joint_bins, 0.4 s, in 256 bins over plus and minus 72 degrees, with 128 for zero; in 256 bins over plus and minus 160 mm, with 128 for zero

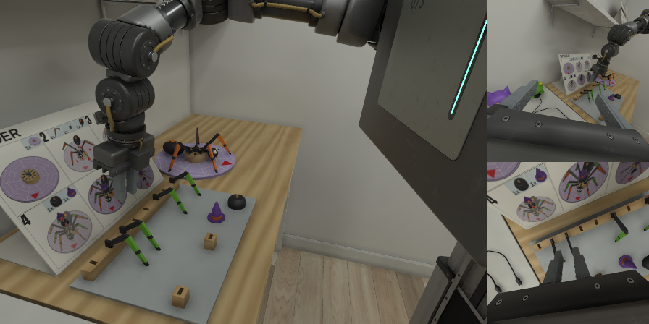R joints 98 11 -119 87 -64 -1 7, 583 -132 153, 16 -7 -99, -35 -94 1, 20. L joints 17 50 0 107 -54 18 -129, 545 294 306, 51 -84 -15, -86 -51 -4, 110. Torso joints 833. Base. Camera 316 362 485, 5 -90 -44, -100 -8 5

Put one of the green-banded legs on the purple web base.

121 120 125 118 134 126 116 47 128 128 128 128 128 128 128 255 128 128 128 128
